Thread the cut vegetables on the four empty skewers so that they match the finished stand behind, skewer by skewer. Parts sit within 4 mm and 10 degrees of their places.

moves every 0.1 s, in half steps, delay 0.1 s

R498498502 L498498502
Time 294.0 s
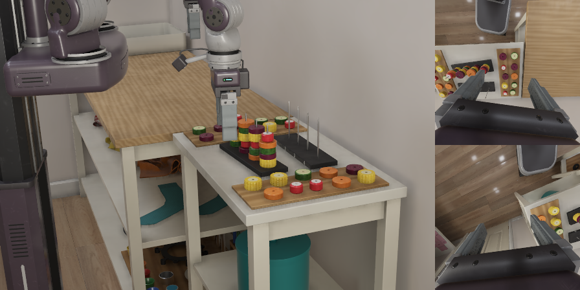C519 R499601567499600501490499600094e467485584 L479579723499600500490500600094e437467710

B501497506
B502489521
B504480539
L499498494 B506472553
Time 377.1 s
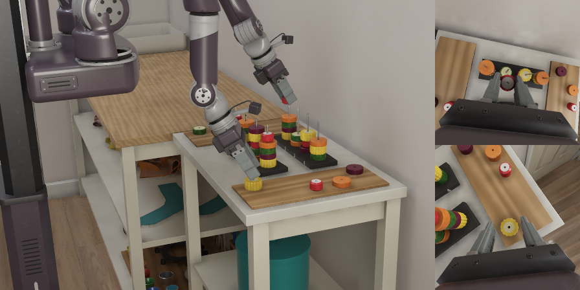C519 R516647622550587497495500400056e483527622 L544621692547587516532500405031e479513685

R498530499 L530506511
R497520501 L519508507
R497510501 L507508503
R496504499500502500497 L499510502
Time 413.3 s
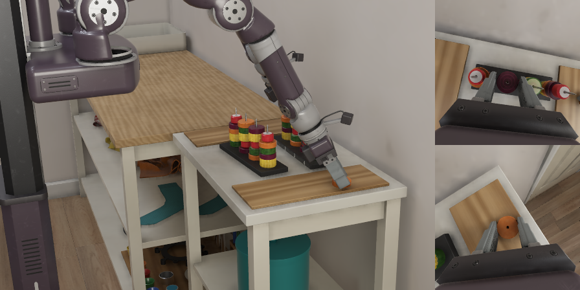C519 R570654622550587497495500400043e503546615 L551634694547586516532500405048e484526686

hold
hold
hold
R496486499 L490486498
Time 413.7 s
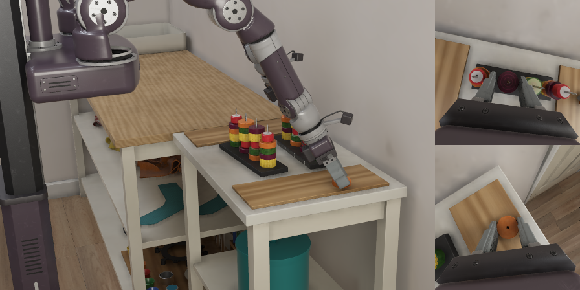C519 R570654622550587497495500400043e503546615 L551634694547586516532500405048e484526686

R496468500 L482472497
R495446509 L470454506
R489430519 L455448524500498500540
R477422545500494500500 L443450556500490500540
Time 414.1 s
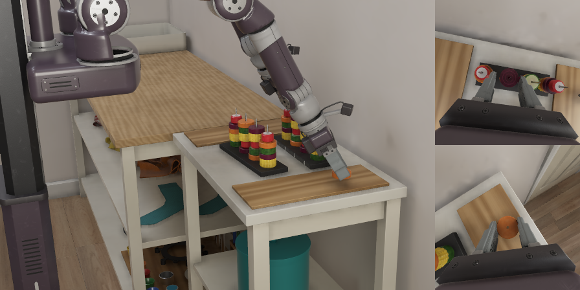C519 R569647623550587497495500400043e503540615 L547627695548586516532500405048e482520686

R467424571500488500500 L438460581499480502540
R463430589500480500500e486460525 L439468595499470502513e481458544
R460436594500474500500 L441472595500462500500
R459442598500468500500 L442476593500460500500
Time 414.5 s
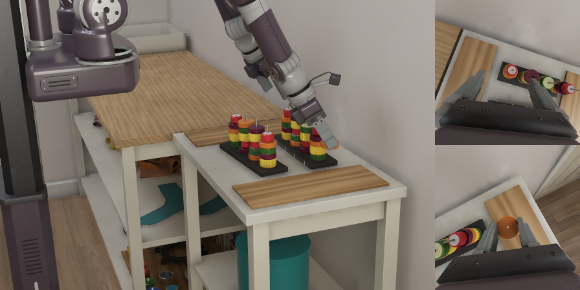C519 R563632637550587502505500400043e498526621 L536619711544587523547500412094e476510693

R457448599500466500500 L440478593500462500500
R456452601502470501500 L444480586502470501500
R456460601502474501500 L450486577502482501500
R461472594502482501500 L460496560501492503500
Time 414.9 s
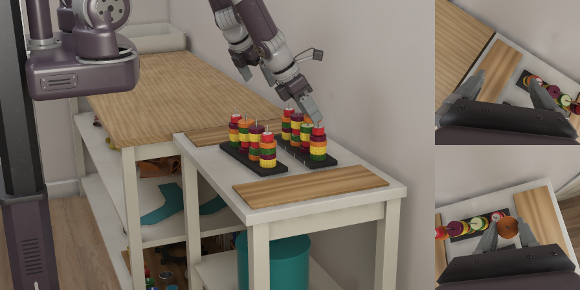C519 R555622657549586513526500403043e492517629 L525615729538586533566499425094e471504702

R465486583 L471506543499496502500
R472496562499496502500 L483510523
R479504544 L492510510
R486506525
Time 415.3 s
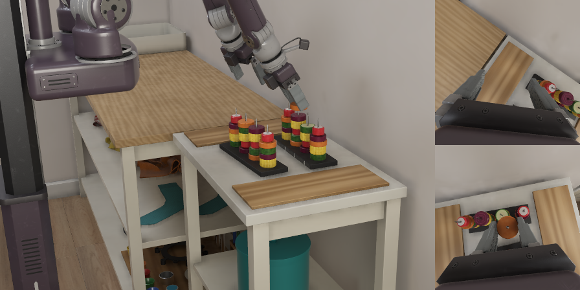C519 R549620673547587515532499405043e489513639 L520616737537587533568500426094e468504708

R491504514503500499500
R496502505
hold
R498498499
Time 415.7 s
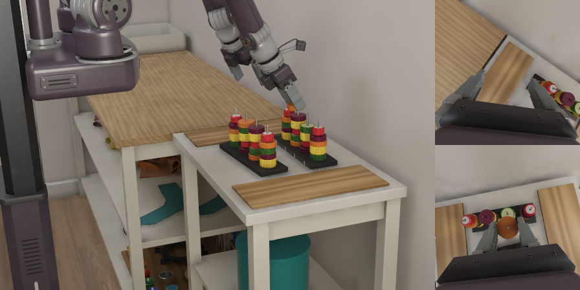C519 R548621676548586516532500405043e488514641 L520617737537587533568500426094e468505708

L498500499
hold
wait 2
R500498496 L499498497
hold
